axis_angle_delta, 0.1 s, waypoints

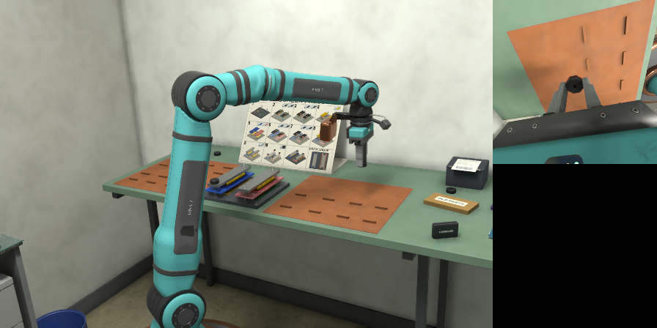R 513 -508 137, 0 -1 -100, -96 29 0, 30. Base. Camera -1101 -532 683, 92 23 -32, 22 -97 -7

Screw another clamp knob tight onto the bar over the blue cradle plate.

position: 1.3 3.6 0.2; rotation: 0.04 -0.04 1.00 7.7; gripper: 2.5
base: 0.0 -0.1 0.0
